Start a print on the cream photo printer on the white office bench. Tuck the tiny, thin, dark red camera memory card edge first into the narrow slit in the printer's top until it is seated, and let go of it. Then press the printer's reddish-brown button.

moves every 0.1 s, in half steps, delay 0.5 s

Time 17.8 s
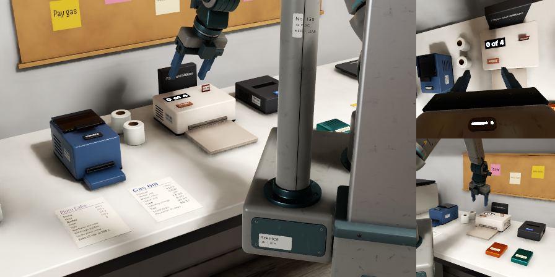C526 R486625589464591523584521550071e554511529

hold
hold
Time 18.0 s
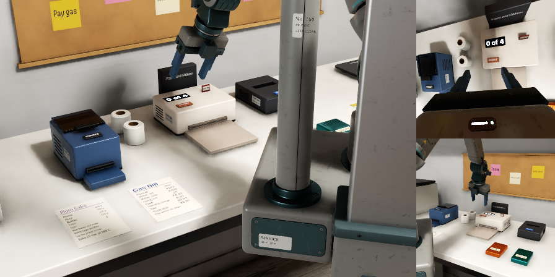C526 R487625589464591522584521550071e555510528

hold
hold
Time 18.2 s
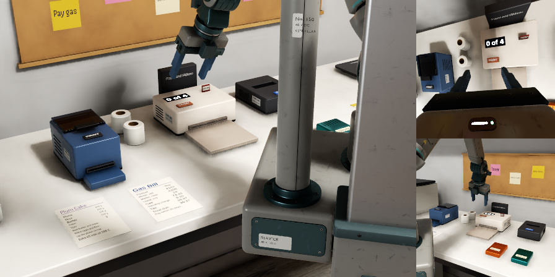C526 R487625589464591522584521550071e555510529

hold
hold
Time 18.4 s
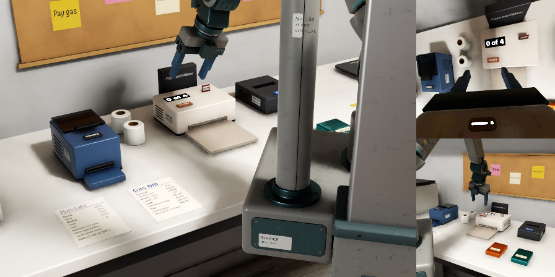C526 R487625589464591522584521550071e555510529

hold
hold
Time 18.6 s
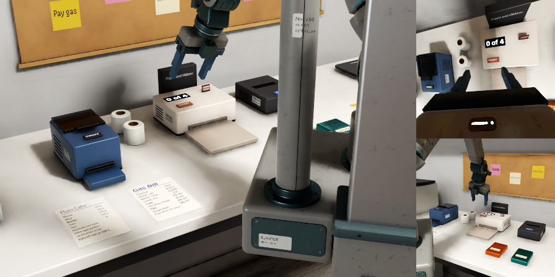C526 R487625589464591522584521550071e555511529

done
